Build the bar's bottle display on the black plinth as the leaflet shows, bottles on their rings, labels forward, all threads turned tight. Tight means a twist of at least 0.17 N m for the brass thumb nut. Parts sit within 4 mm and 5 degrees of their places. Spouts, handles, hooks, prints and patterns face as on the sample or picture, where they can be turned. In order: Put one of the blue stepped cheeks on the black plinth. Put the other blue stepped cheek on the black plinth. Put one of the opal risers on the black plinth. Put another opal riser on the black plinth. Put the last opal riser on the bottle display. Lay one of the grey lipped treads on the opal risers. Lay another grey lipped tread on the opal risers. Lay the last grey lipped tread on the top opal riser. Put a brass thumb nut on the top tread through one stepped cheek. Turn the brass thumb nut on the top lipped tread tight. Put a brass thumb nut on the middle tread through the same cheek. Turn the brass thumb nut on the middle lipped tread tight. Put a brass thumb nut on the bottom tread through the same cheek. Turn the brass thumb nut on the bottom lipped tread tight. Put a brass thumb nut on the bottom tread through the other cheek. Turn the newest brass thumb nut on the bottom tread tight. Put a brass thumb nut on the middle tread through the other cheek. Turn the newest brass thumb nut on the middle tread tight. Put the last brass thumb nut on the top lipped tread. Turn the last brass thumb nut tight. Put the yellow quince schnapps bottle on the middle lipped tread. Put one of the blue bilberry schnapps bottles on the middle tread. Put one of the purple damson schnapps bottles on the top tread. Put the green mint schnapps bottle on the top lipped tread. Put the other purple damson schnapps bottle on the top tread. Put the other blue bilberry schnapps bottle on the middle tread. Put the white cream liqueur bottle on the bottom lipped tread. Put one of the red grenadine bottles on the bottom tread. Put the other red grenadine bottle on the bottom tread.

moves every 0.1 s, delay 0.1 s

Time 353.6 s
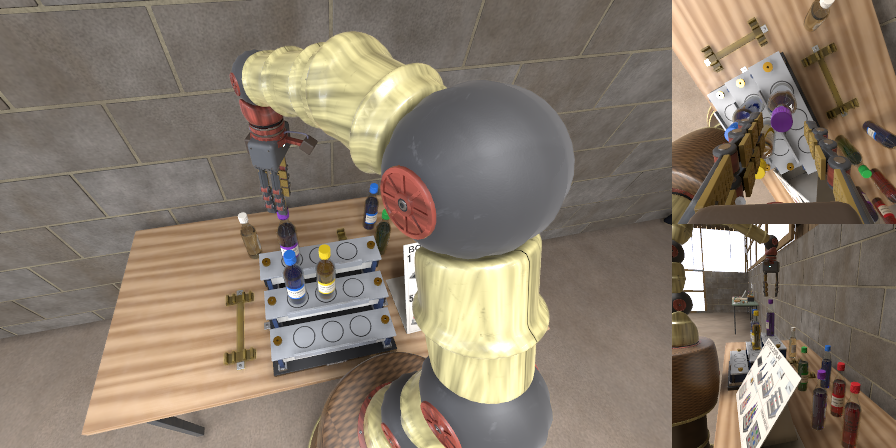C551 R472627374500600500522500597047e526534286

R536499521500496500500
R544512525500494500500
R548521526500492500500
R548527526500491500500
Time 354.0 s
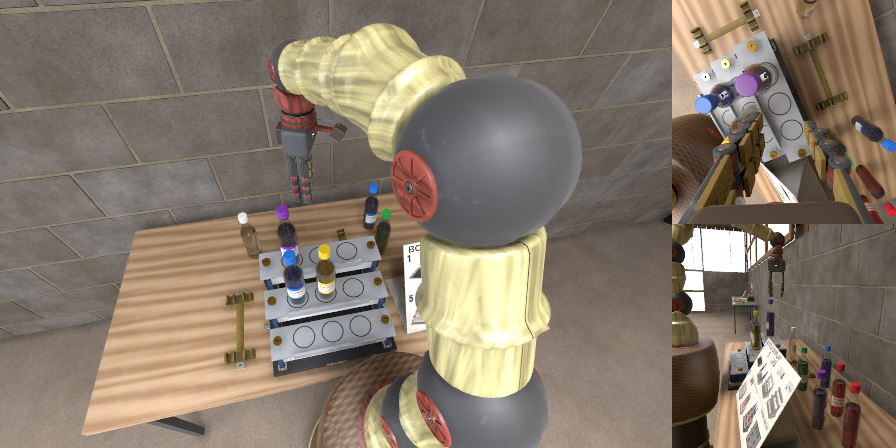C551 R487629383500600499515501599049e528534289

R548531526501490499500
R547533525501490499500
R546534525501491499500
R545535525501491499500
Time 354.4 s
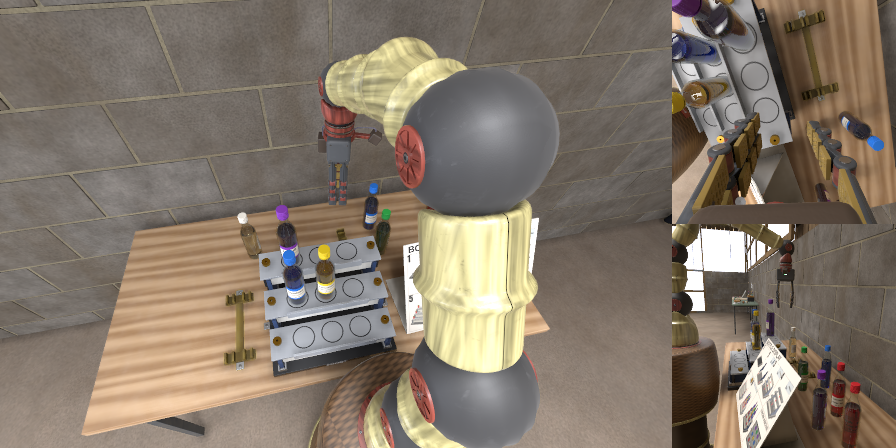C551 R506642394499600499501501600054e530537297

R545536525501491499500
R544536524501491499500
R544537523501491499500
R542538523501492499500
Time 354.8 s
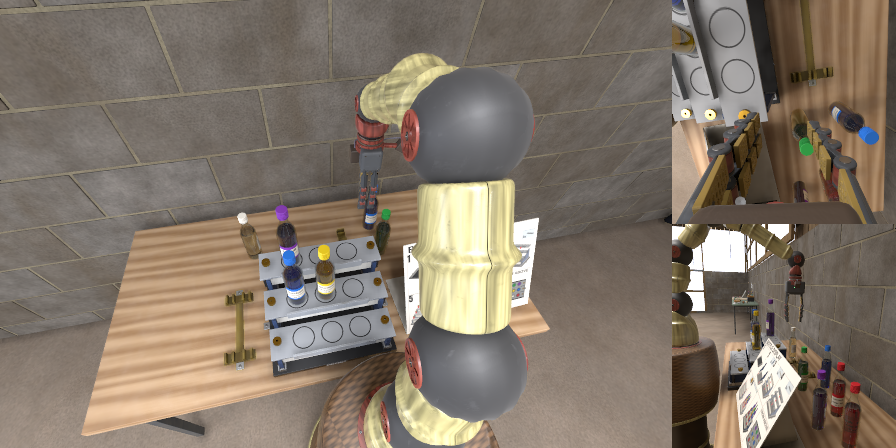C551 R524658405499600499488501599054e533542309

R540537522501494499500
R534534519501495499500
R526529514
R517522509502498499500
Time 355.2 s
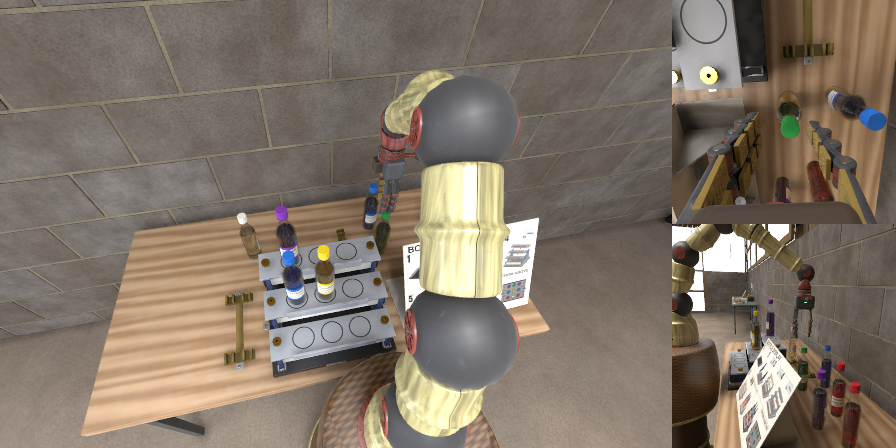C551 R540674414499600499479501598054e538550322

R509515504
R503508501
hold
R499499499500500500500
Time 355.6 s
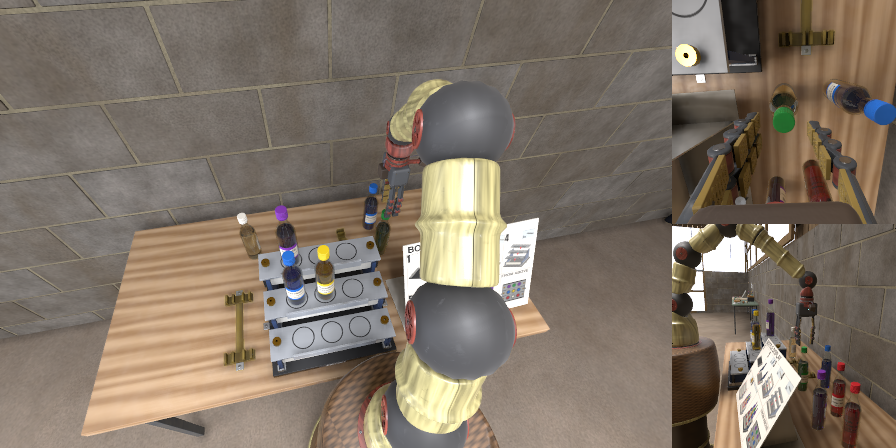C551 R544680416500600500478500598054e540553327

hold
hold
R500500498500504500500
R500501498500509500500
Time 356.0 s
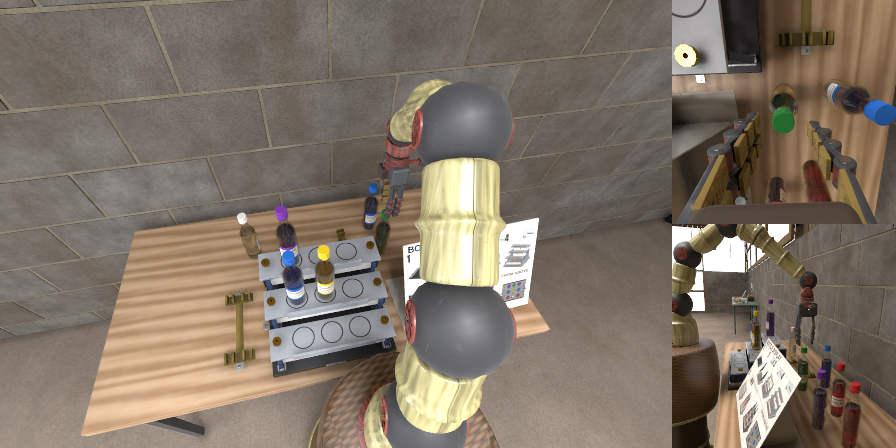C551 R544680416500600500479500598054e540553328

R499502498500518500500
R499502499500526500500
R499503499500532500500
R500504498500534500500
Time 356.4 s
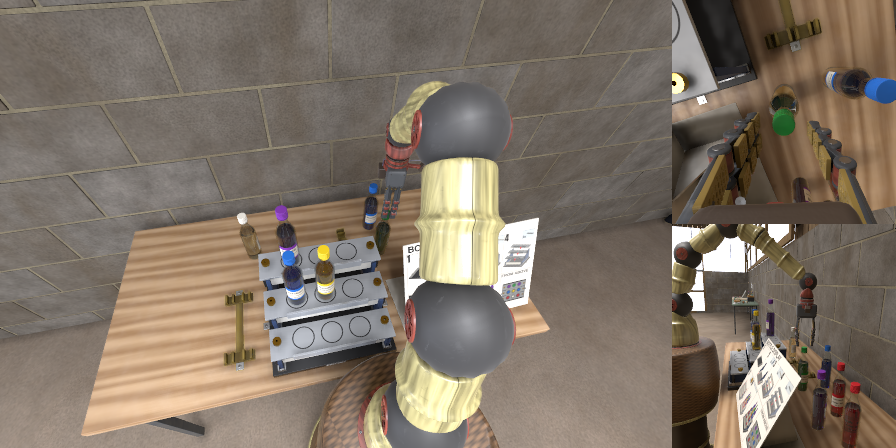C551 R544682416500600499515501599054e540554328

R500504498500529500500
R499504498500523500500
R499508499501514500500
R500512498
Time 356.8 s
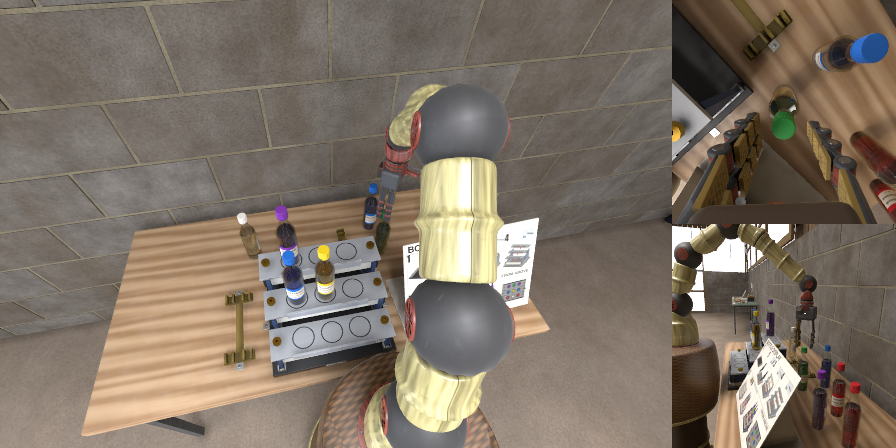C551 R544685416500600499547501588054e540555329

R500513498500501500500
R500509499500500500462
R499504499
hold
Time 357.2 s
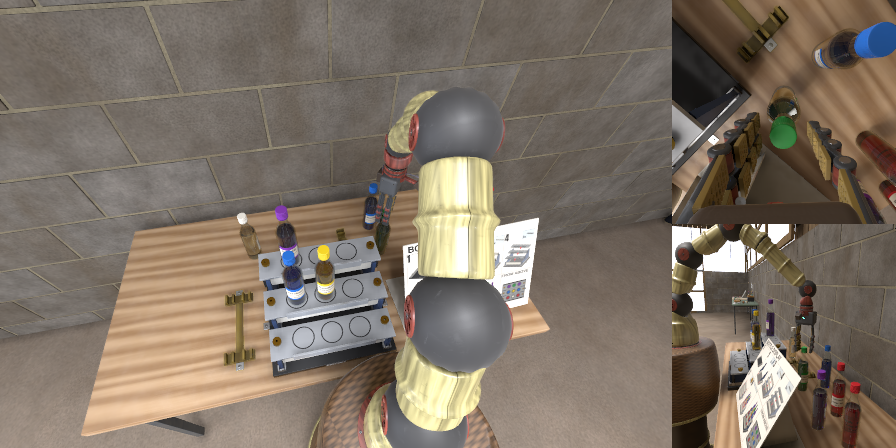C551 R544690416499600500549501587054e540557331

hold
hold
hold
R500499499
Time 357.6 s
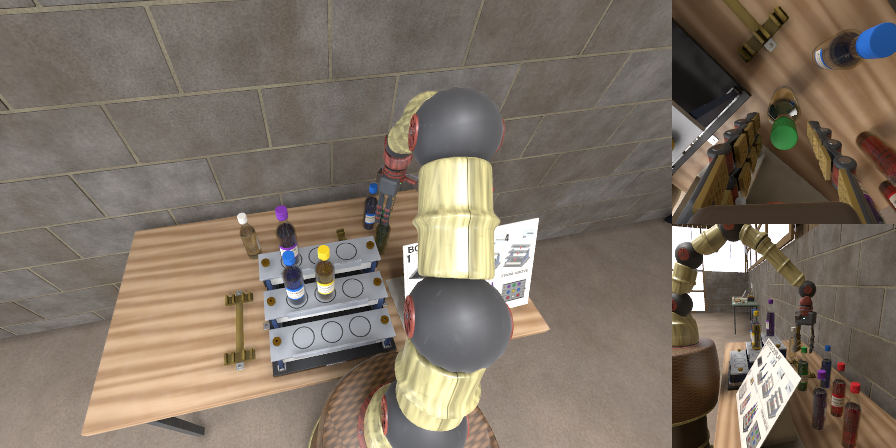C551 R544690416500600500549500587050e540557331

hold
hold
hold
hold
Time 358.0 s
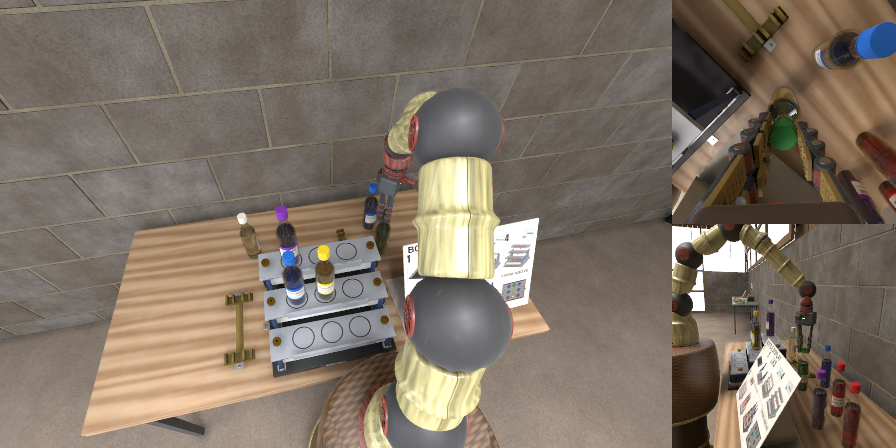C551 R544690416500600500549500587027e540557331

hold
hold
hold
hold
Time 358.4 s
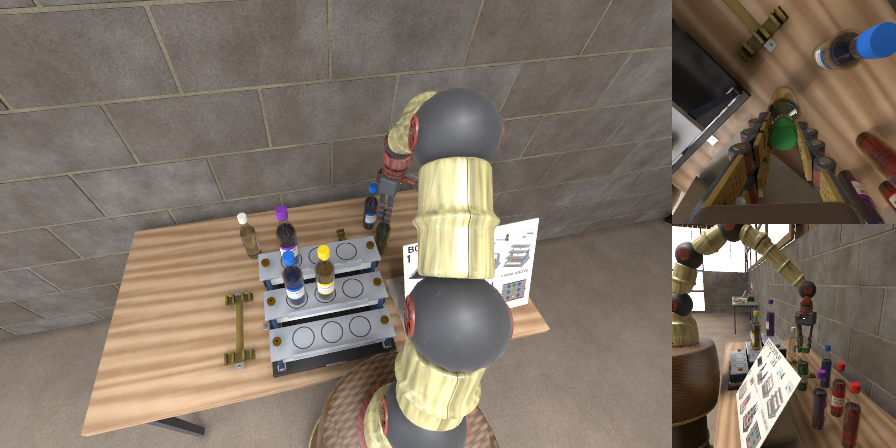C551 R544690416500600500549500587027e540557331

hold
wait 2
R498497498
hold
hold
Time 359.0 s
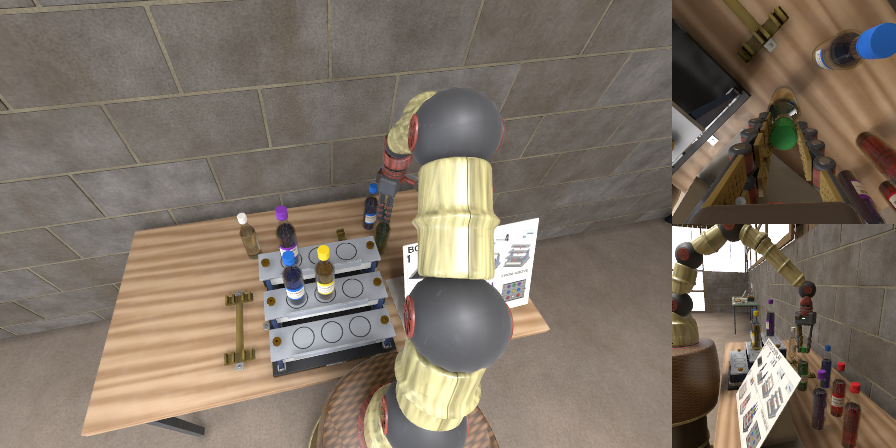C551 R543690416500600500549500587027e540557331

hold
R500491498
R500482498
R498465499500501500500
R496450498500502500500
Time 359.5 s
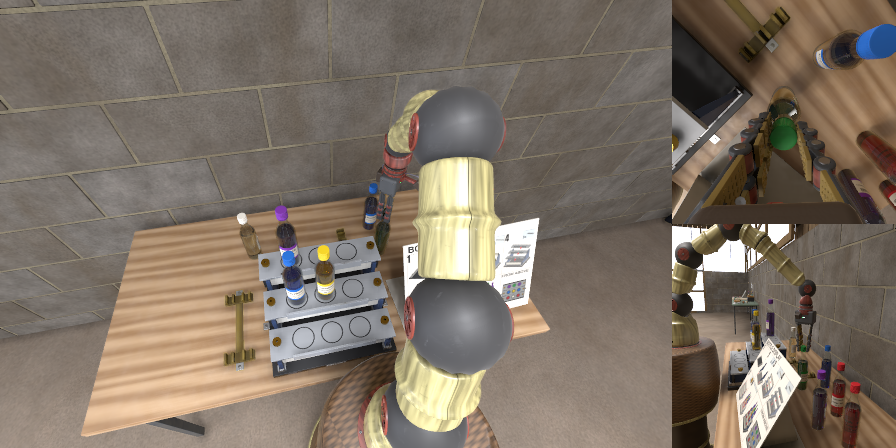C551 R543686415499600499549501587027e540555328

R493439498501503500500
R489435497501506500500
R482434495501511500500
R476437493501515500500
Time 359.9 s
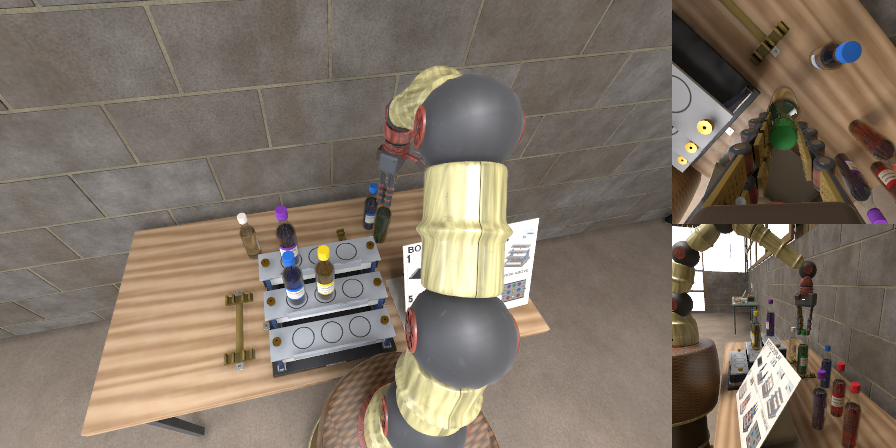C551 R540666415499600499553501585027e539548321

R470444488501522500500
R466452484500529500500
R465462479500534500500
R466469477500537500500
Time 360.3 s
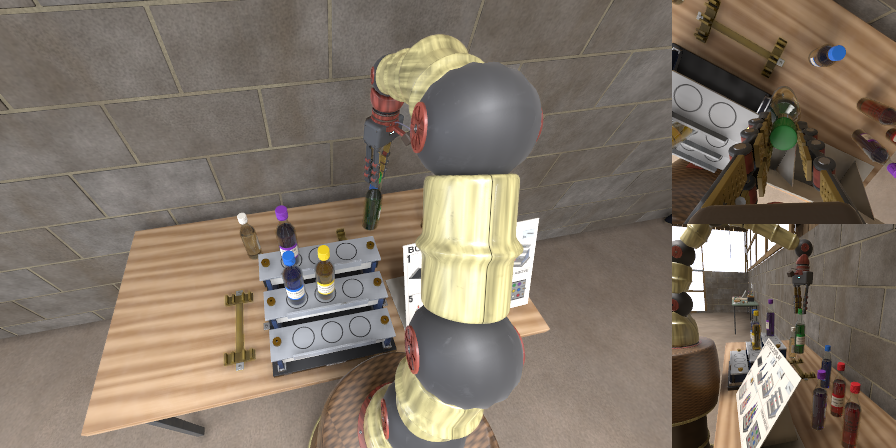C551 R529643410500600499577500564027e535541310

R468477474500539501500
R470482473500540501500
R472487472500541501500
R472489471500541500500
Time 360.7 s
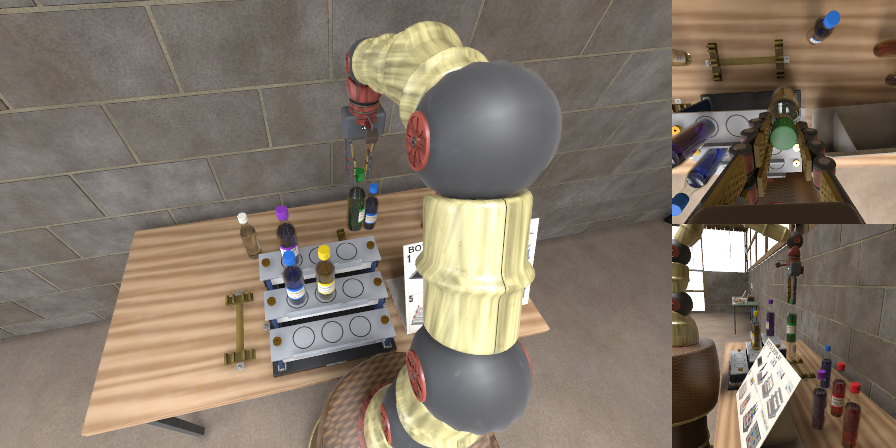C551 R516634401500600500599500513027e532537300

R472490470500540500500
R472490469500540501500
R471493467500538501500
R470496467499535501500
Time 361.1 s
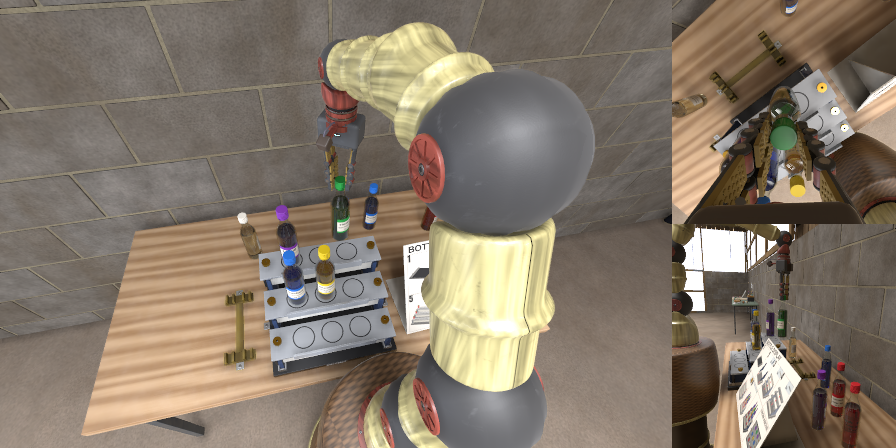C551 R504630388500600500590500455027e531534290

R472502472499528501500
R476508479500521501500
R486510488500512500500
R495508494
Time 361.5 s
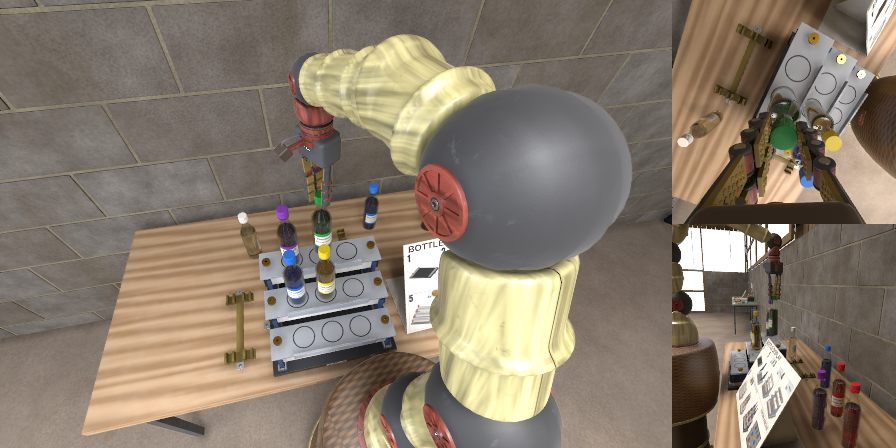C551 R492632377500600500563500423027e531533283

R500504498499501501500
hold
hold
hold
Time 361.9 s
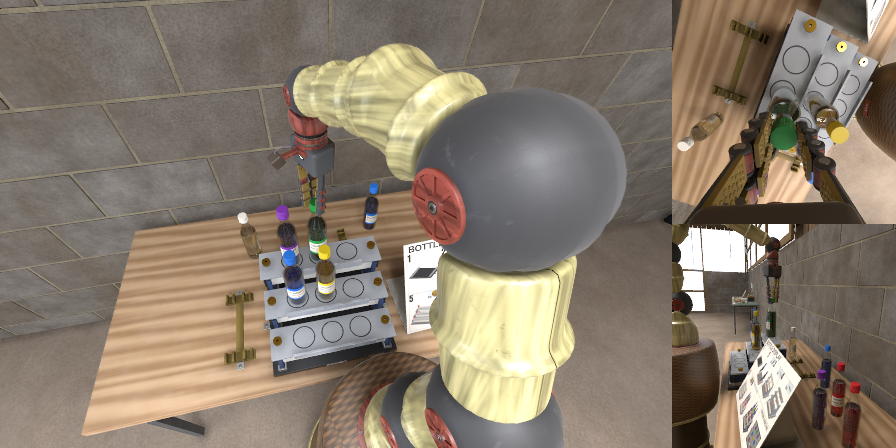C551 R490635375499600499560500420027e530533283

hold
hold
hold
R502498500
hold
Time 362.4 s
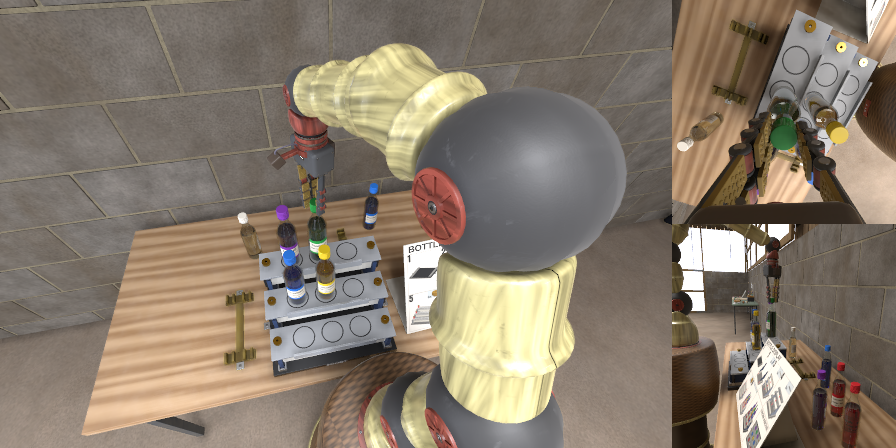C551 R490635375500600499560500420027e530533283

hold
hold
R502499501
R502503503501499500500
R502505503
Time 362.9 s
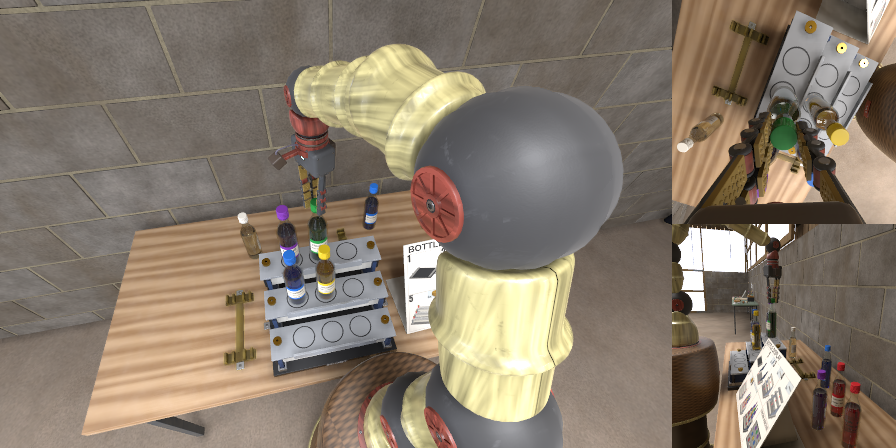C551 R491636376500600500560500420027e530533284

R501504502
R501503501
R501502500
hold
